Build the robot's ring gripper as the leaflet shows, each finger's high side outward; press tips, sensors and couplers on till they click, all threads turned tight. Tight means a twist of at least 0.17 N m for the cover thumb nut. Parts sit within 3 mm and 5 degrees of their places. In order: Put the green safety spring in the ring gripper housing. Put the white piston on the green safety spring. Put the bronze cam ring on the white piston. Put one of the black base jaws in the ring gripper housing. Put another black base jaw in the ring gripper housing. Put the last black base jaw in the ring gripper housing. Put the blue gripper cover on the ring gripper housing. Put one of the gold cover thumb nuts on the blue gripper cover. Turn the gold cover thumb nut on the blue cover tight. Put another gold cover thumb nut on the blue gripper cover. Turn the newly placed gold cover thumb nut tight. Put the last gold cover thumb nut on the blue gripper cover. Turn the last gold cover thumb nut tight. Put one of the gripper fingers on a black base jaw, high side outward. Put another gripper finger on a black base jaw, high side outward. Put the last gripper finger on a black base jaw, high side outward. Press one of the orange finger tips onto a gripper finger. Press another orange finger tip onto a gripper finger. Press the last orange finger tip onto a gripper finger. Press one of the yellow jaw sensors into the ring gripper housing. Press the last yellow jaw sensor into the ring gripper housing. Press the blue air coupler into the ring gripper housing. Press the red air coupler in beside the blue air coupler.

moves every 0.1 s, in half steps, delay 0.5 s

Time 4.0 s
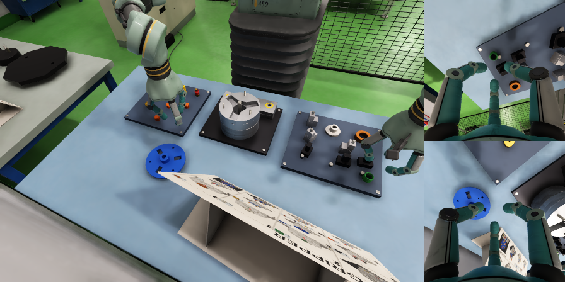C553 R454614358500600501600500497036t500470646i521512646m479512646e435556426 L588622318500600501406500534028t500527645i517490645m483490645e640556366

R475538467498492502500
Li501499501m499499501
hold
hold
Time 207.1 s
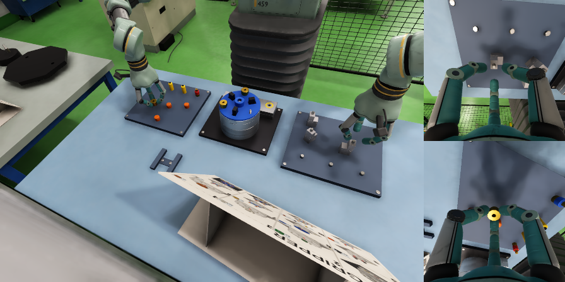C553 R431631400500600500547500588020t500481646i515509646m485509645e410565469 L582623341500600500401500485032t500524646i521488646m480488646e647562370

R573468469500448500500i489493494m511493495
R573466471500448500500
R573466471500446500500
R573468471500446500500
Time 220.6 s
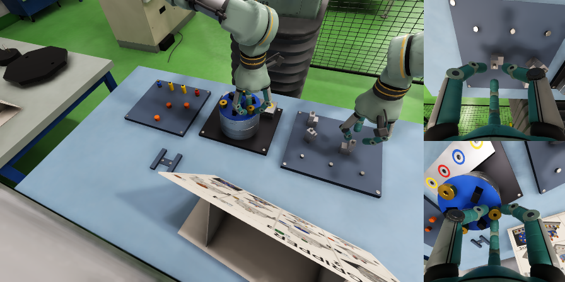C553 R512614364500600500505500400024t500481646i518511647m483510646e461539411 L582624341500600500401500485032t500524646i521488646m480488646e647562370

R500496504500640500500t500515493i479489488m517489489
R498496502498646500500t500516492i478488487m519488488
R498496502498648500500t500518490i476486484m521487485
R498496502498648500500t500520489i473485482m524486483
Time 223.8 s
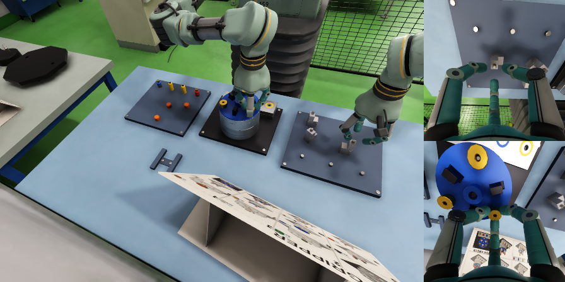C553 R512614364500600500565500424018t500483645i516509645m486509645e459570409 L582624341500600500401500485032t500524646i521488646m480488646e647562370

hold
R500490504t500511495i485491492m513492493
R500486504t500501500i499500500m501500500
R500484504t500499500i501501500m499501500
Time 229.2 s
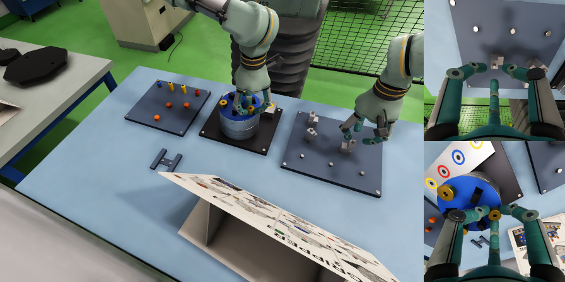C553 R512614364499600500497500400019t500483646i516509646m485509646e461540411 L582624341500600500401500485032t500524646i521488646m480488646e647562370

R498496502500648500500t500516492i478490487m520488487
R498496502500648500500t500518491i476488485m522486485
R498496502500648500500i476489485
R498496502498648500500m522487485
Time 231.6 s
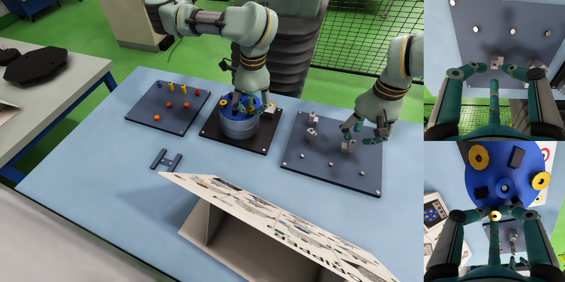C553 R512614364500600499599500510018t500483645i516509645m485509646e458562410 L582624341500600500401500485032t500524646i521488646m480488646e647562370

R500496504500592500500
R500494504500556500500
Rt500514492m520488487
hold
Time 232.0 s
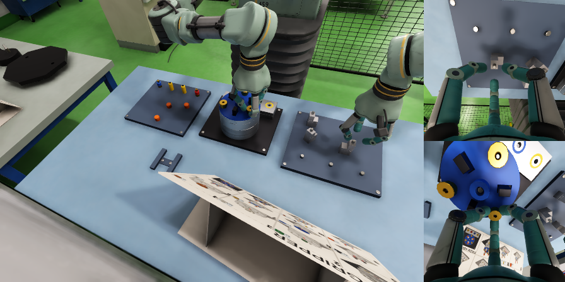C553 R512614364500600500583500445019t500483645i516509646m485509646e459568409 L582624341500600500401500485032t500524646i521488646m480488646e647562370

hold
hold
Rt500516492i477490486m522487486
hold
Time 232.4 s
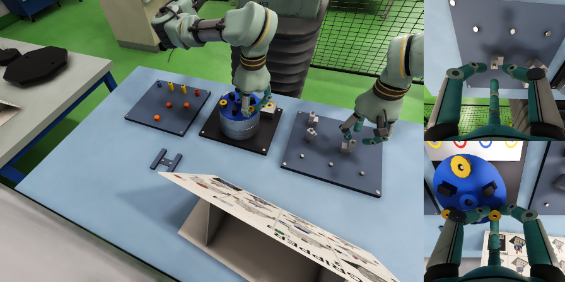C553 R512614365500600500555500417019t500483645i516509646m485509646e460571409 L582624341500600500401500485032t500524646i521488646m480488646e647562370

hold
hold
R500492504
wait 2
R500488504t500508496i488495494m512494494
R500484504t500500499i499500500m501500500
R500482504t500499500i501501500m499501500
R498482504500498500500t500498500i502501500m498501500
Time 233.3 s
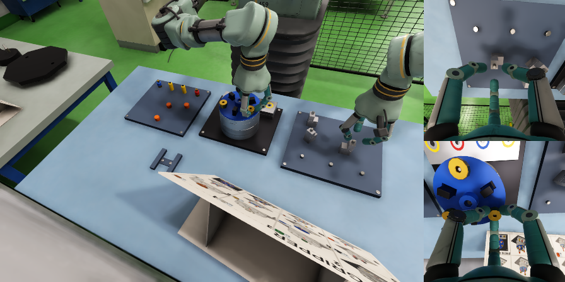C553 R512614365500600500554500416019t500483645i516509646m485508646e460571409 L582624341500600500401500485032t500524646i521488646m480488646e647562370

R498488504500484500500t500498500i502501499m498501499
R498494502500464500500
R498498502500428500500t500498500i502501500m498501500e496490502
R498498502500396500500t500498501i502501501
R498498504500372500500t500498501m498501501
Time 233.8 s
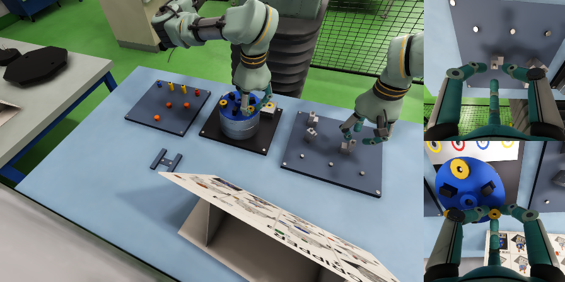C553 R512612365500600500555500416024t500481646i517510646m483510647e460569409 L583623341500600500401500485032t500524646i521488646m480488646e647562370

R498498504500360500500t500498501
R498498504500356500500
R498498504500354500500t500499500
R500498502500352500500
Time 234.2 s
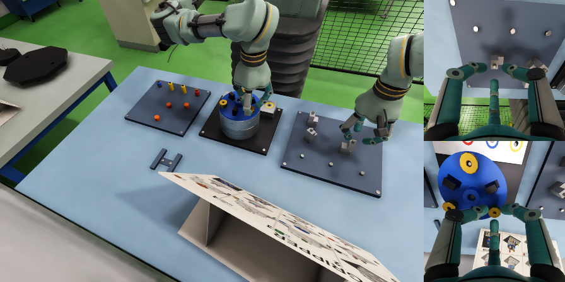C553 R512612365500600500582500443028t500478646i520511646m481511646e459567409 L582624341500600500401500485032t500524646i521488646m480488646e647562370

R500498502500352500500
R500496502500352500500e502472500
R498496504500352500500
R498496504500352500500
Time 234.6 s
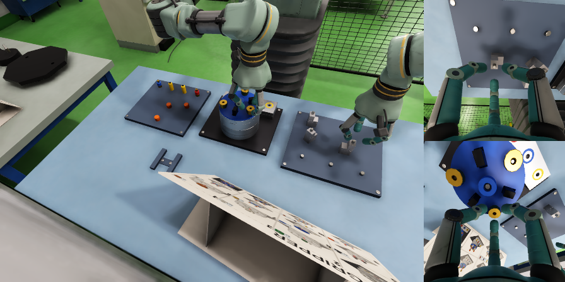C553 R512612365500600500599500515030t500477647i520511646m480511647e458562409 L582624341500600500401500485032t500524646i521488646m480488646e647562370

R498498504500352500500
R498498504500354500500
R500498504500354500500
R500496502500352498500
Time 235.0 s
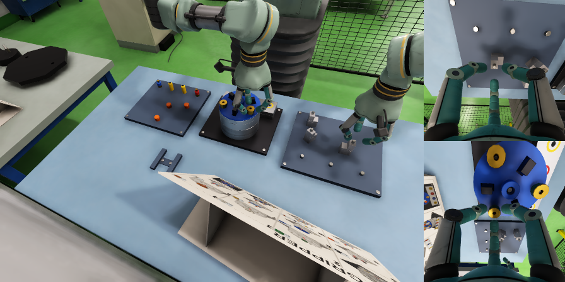C553 R512612365500600500567500575030t500476647i520511646m480511647e458556410 L582624341500600500401500485032t500524646i521488646m480488646e647562370

R500496504500352500500
R498496502500352500500
R498498504500352500500e506484500
R498498504500352500500
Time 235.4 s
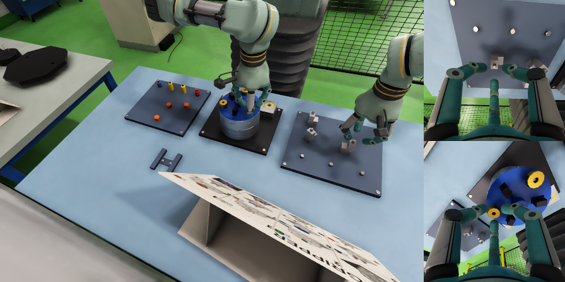C553 R512612365500600500485500599031t500476647i520511646m480511647e458551410 L582624341500600500401500485032t500524646i521488646m480488646e647562370

R500498504500352500500
R500496504500352500500
R500496502500354500500
R498498502500354500500
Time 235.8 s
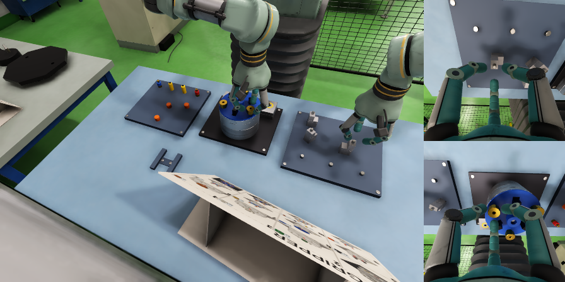C553 R512612365500600500419500559031t500476647i520511646m480511647e459547410 L582624341500600500401500485032t500524646i521488646m480488646e647562370

R498498502500354500500
R498498502500352500500
R498498504500352500500
R498496504500352500500
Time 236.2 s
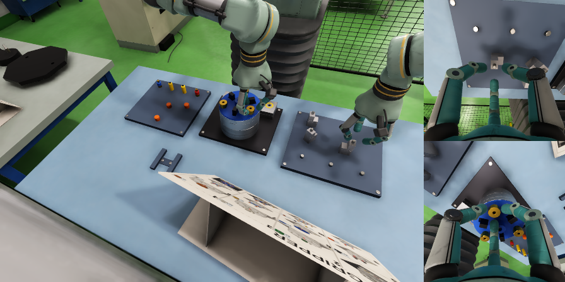C553 R512612365500600500400500495031t500476647i520511646m480511647e459544411 L582624341500600500401500485032t500524646i521488646m480488646e647562370

R498496504500356500500
R500500504500380500500
R500506504500410500500
R500504502500444500500
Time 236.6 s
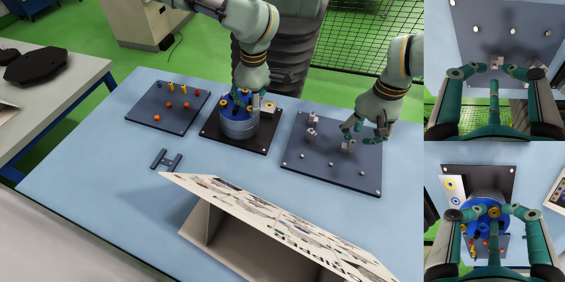C553 R512612364500600500433500426031t500476647i520511646m480511647e460541411 L582624341500600500401500485032t500524646i521488646m480488646e647562370

hold
hold
R498498504
hold
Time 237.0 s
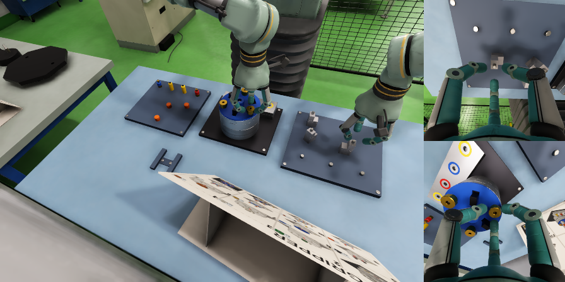C553 R512612365500600500494500400031t500476647i520511646m480511647e461539411 L582624341500600500401500485032t500524646i521488646m480488646e647562370

R498498504
hold
hold
R498500502
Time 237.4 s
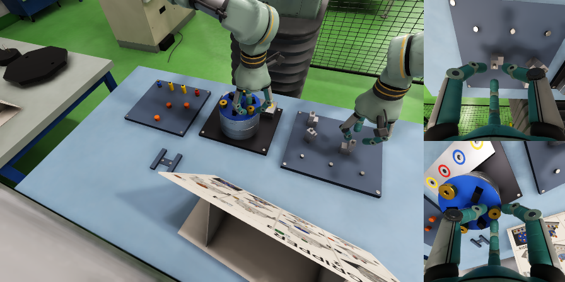C553 R512613365500600500507500400031t500476647i520511646m480511647e461539411 L582624341500600500401500485032t500524646i521488646m480488646e647562370

hold
R498502502
hold
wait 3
R500500504t500505500i496498500m505497500
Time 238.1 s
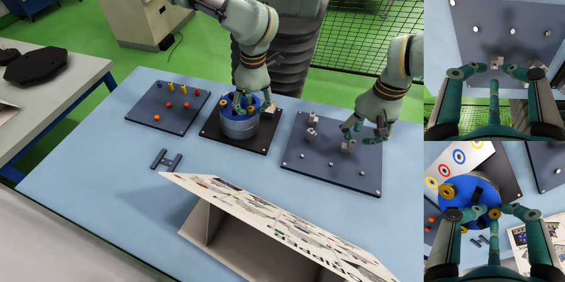C553 R512613364500600500507500400031t500476647i520511646m480511647e461539411 L582624341500600500401500485032t500524646i521488646m480488646e647562370

R500502504
Rt500505500i496498500
R500502504500502500500t500503499i496498499m505498498
R498500504500516500500t500507496i490494494m511494494e500514496
R498500504500536500500t500510495i486492492m514492492
R498498504500572500500t500508496i488493493m512493493
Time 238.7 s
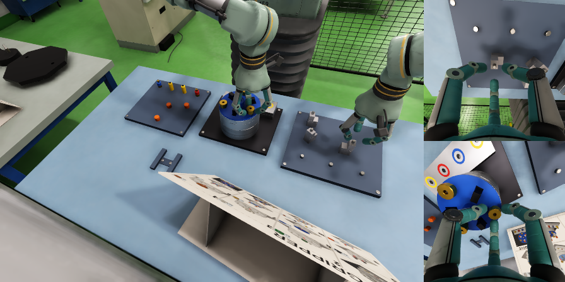C553 R512614364500600500507500400024t500480647i518510646m483510647e461539411 L582624341500600500401500485032t500524646i521488646m480488646e647562370

R500498504500604500500t500510495i485492492m514491492
R500498504500630500500t500511494i484491491m515491491
R500498502500640500500t500512495i483491491m516490491
R500496502500646500500t500513494i481489489m517489489
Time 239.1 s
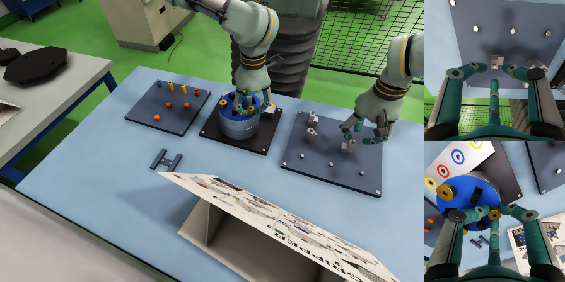C553 R512614364500600500503500400020t500482646i516510646m485509646e461540411 L582624341500600500401500485032t500524646i521488646m480488646e647562370

R498496502500646500500t500516492i478488486m521487486
R498498502498648500500t500518490i476486484m523486484
R498496502498648500500t500519490i476486484m524486484e492530498
R498496502498648500500m523487484
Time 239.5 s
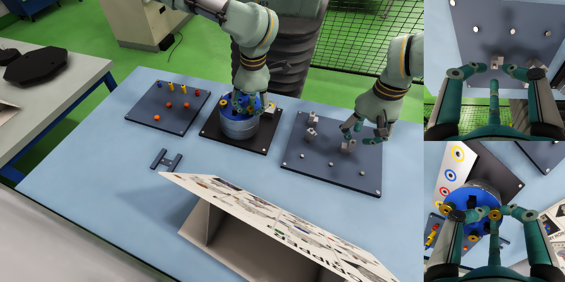C553 R512614365500600500444500417019t500483645i516509645m486509646e460542411 L582624341500600500401500485032t500524646i521488646m480488646e647562370

R498496502498648500500
R498496502500648500500i477487485m523487485
R498496502500648500500
R498496502500648500500
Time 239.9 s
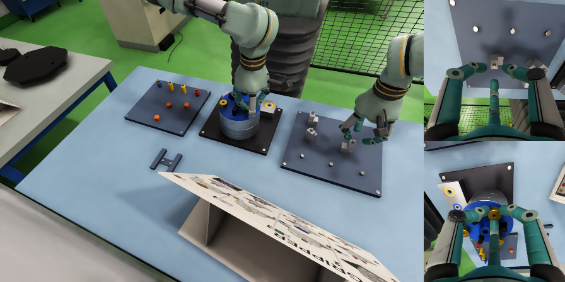C553 R512614365500600500402500481018t500482645i516509645m486508645e459545410 L582624341500600500401500485032t500524646i521488646m480488646e647562370

R498496502500648500500
R498496502500648500500
R498496502500648500500
R496496502500648500500t500518491i478487486m522487486
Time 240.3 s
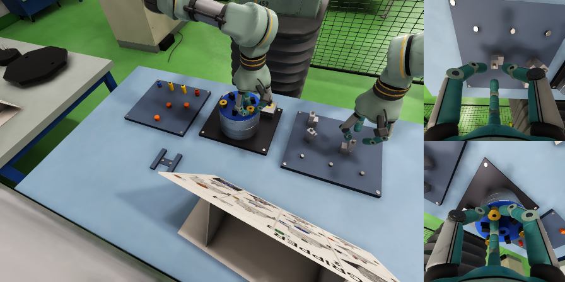C553 R512614365500600500412500547018t500482645i515509645m486508645e458549410 L583624341500600500401500485032t500524646i521488646m480488646e647562370

R496496502500648500500e502536496
R496496504500648500500
R498496504500648500500t500517491
R498496504500648502500i479487487m521487486
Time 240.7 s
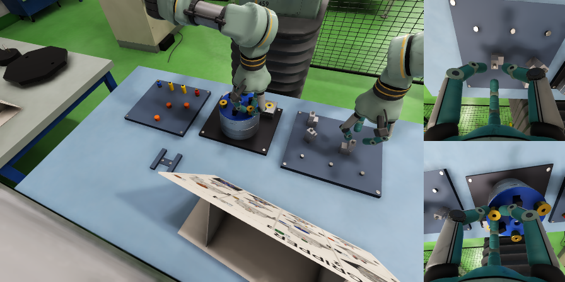C553 R512614365501600500471500596018t500483645i515509645m486508646e458553410 L583624341500600500401500485032t500524646i521488646m480488646e647562370

R498496504500648500500t500516492
R498496504500648500500i480487487
R498496504500648500500
R498496504500648500500t500515492m520488487
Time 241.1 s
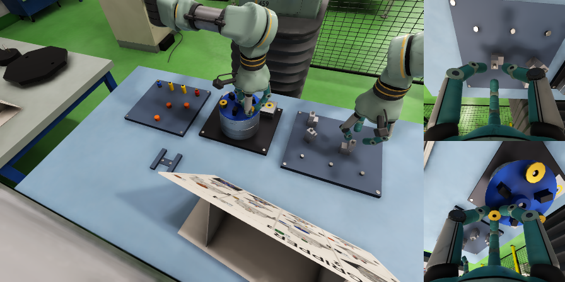C553 R512614364501600500547500588018t500483645i515509645m485508646e457558410 L583624341499600500401500485032t500524646i521488646m480488646e647562370

R498496504500648500500e510540498
R498496504500648500500
R498496504500642500500
R498496504500620500500
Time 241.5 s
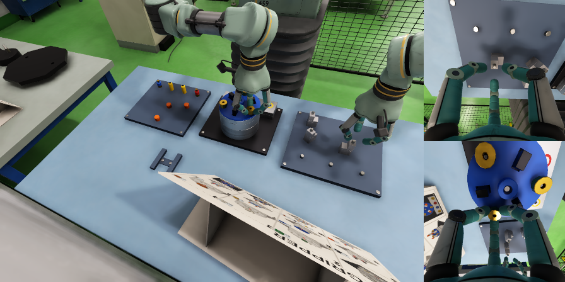C553 R512614364500600499596500529019t500483645i515509645m485508646e458563410 L582624341500600500401500485032t500524646i521488646m480488646e647562370

R498496504500590500500
R498496504500556500500t500513493i482489489m517489489
Rt500511494i484491491m514490491
hold
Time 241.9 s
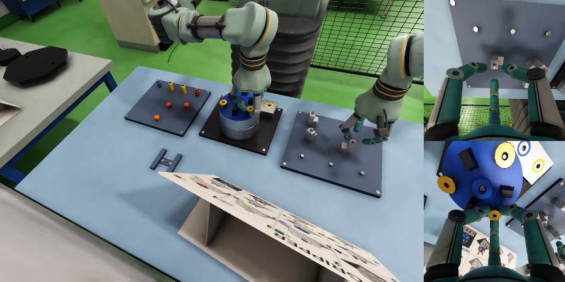C553 R512614364500600499584500445019t500483645i516509645m486508646e459569409 L582624341500600500401500485032t500524646i521488646m480488646e647562370

Rt500514493i481489489m517488489
Rt500517491i477487485m521487485
Rt500519490i476486484m523486484
Rt500514493i481489489m518489489
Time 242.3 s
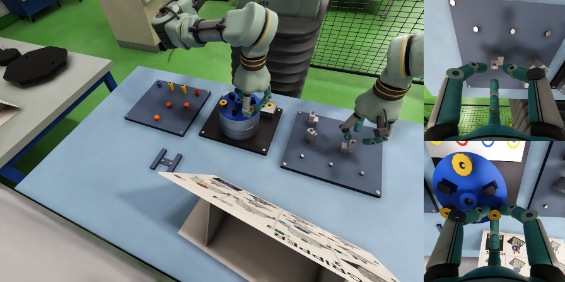C553 R512615364499600500556500417019t500483645i516509645m486508646e460571409 L582624341500600500401500485032t500524646i521488646m480488646e647562370

R500492504t500505498i493496497m506496497
R500488504t500499500i501500500m499500500
R500486504t500498500i502501500m498501500
R498484504500498498500t500497500i502501500m498501500
R498488504500484500500
R498494504500464500500t500499500
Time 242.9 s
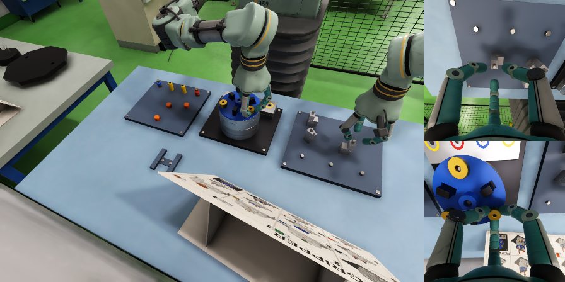C553 R512615364499600500555500416019t500483645i516509645m486508645e460571409 L582624341500600500401500485032t500524646i521488646m480488646e647562370

R498498502500428500500m498501500
R500498502500396500500t500499500i501501500m497502500
R498496502500372500500t500498500i502501500e496474500
R498496504500360500500t500498501
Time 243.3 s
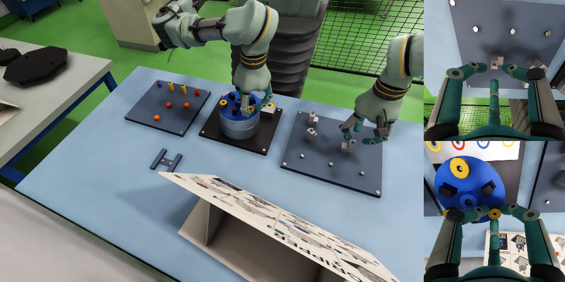C553 R512613365500600500555500417025t500479646i518511646m483510646e460570409 L582624341500600500401500485032t500524646i521488646m480488646e647562370

R498498504500356500500t500498501
R500498504500354500500
R500498504500352500500
R500496504500352500500
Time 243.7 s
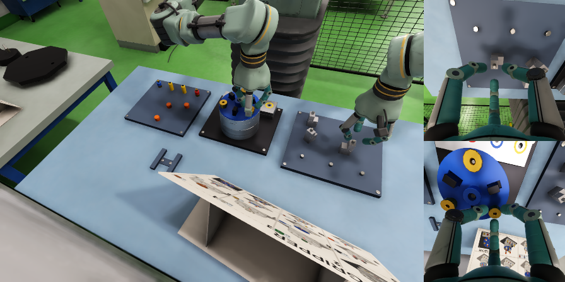C553 R512613364500600500582500443028t500478646i519511646m481511646e459566409 L582624341500600500401500485032t500524646i521488646m480488646e647562370

R498496504500352500500
R498496502500354500500
R498498502500354500500
R500498502500354500500
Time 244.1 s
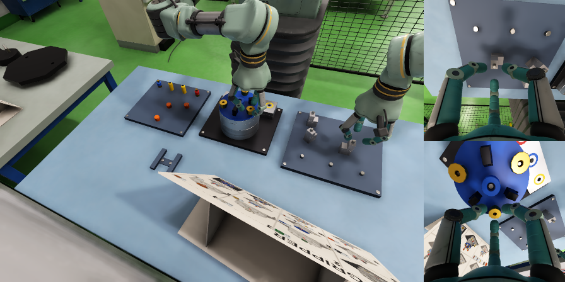C553 R512613365500600500597500525031t500476647i520512646m480512646e458561409 L582624341500600500401500485032t500524646i521488646m480488646e647562370

R500498504500352500500e504480500
R500498504500352500500
R500496504500352498500
R498496504500354500500
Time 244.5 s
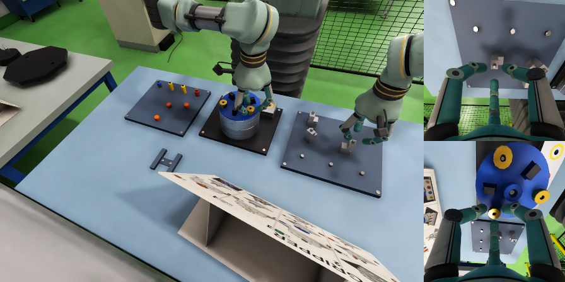C553 R512613364500600500551500586031t500476647i520512646m480512646e458555410 L582624341500600500401500485032t500524646i521488646m480488646e647562370

R498496502500354500500
R498498502500354500500
R500498504500352500500
R498498504500352500500
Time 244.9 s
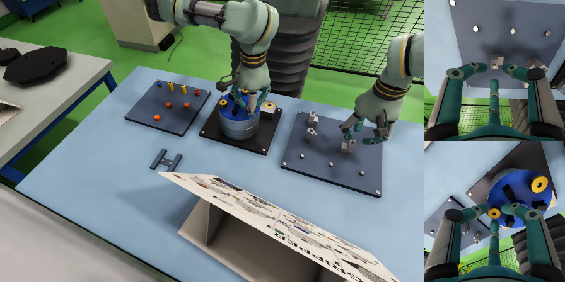C553 R512613365500600500475500597031t500476647i520512646m480512646e458551410 L582624341500600500401500485032t500524646i521488646m480488646e647562370

R498498504500352500500
R498496502500352498500
R498496504500354500500
R500496502500354500500e506490500
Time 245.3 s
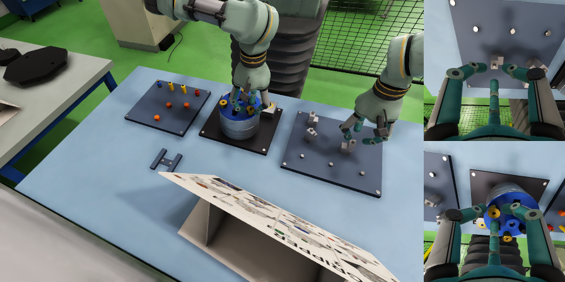C553 R512613364500600500420500560031t500476647i520512646m480512646e459547410 L582624341500600500401500485032t500524646i521488646m480488646e647562370

R500498504500354500500
R500498504500352500500
R498498504500352500500
R498498502500356500500
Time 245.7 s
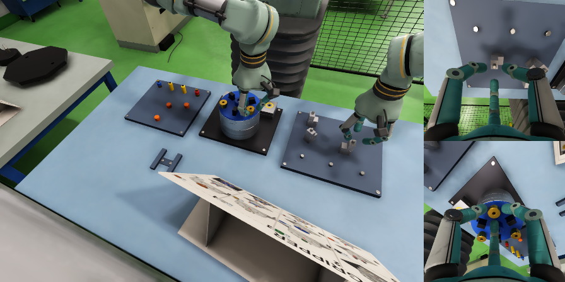C553 R512613365500600500403500476031t500476647i520512646m480512646e459543411 L582624341500600500401500485032t500524646i521488646m480488646e647562370

R498500502500380500500
R498502502500410500500
R498504504500446500500
R500500504500472500500
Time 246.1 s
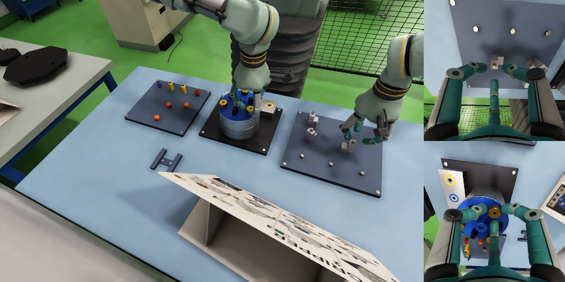C553 R512613365500600500448500414031t500476647i520512646m480512646e460541411 L582624341500600500401500485032t500524646i521488646m480488646e647562370

hold
hold
hold
hold
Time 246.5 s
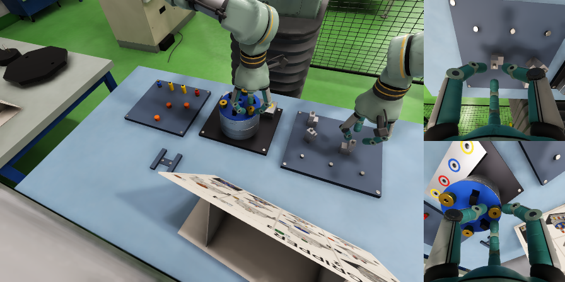C553 R512613364500600500501500400031t500476647i520512646m480512646e461539411 L582624341500600500401500485032t500524646i521488646m480488646e647562370

R498502502t500504500i497499500m503498500
R498506502t500505500i497498500
Rt500505500i497498501m503498501
R500502504500502500500t500503500i497498500m503498500
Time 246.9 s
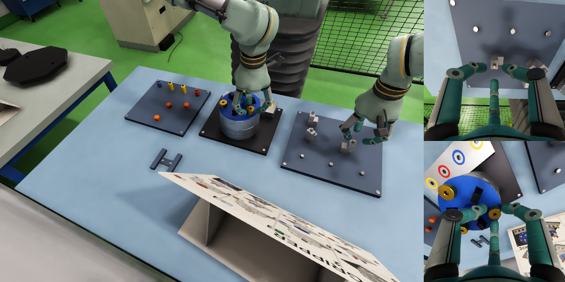C553 R512613365500600500506500400031t500476647i520512646m480512646e461539411 L582624341500600500401500485032t500524646i521488646m480488646e647562370

R500500504500516500500t500505498i494497498m506497498
R500498504500536500500t500513494i484491491m515491491
R500498502500570500500t500517491i480488487m520488487
R498498502500600500500t500514493i483490490m516490490
R498496502500622500500i484491491
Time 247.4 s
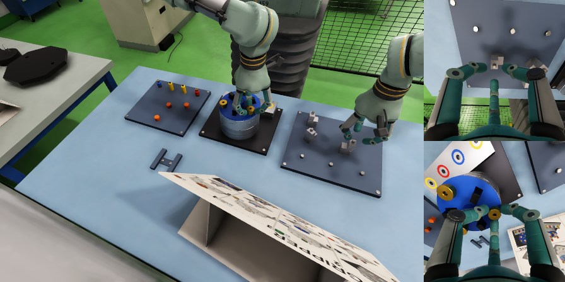C553 R512614364500600500506500400024t500481647i518510647m483510647e461540411 L582624341500600500401500485032t500524646i521488646m480488646e647562370

R498496502498632500500e494522498
R498496502498638500500t500514493i482491490m516489490
R498496502498640500500t500516492i481490489m518488489
R498496502500640500500
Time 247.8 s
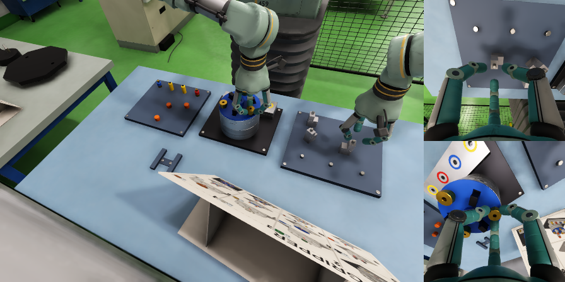C553 R512615364500600500484500401019t500483646i516508645m485509645e461541411 L582624341500600500401500485032t500524646i521488646m480488646e647562370

R498496502500640500500
R498496502500640500500
R498496502498640500500
R498496502498640500500
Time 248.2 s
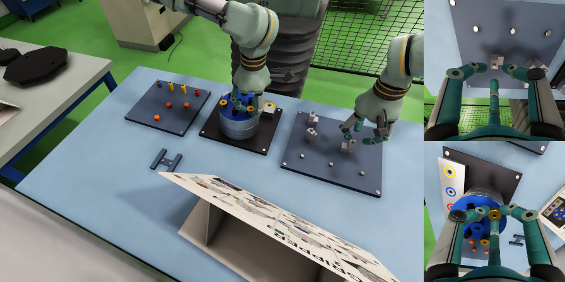C553 R512614365500600500425500434019t500483646i516509645m485509645e460544410 L582624341500600500401500485032t500524646i521488646m480488646e647562370

R498496502498640500500t500515492i482491490m517488489e496526498
R498496502500640500500
R498496504500640500500
R498496504500640500500
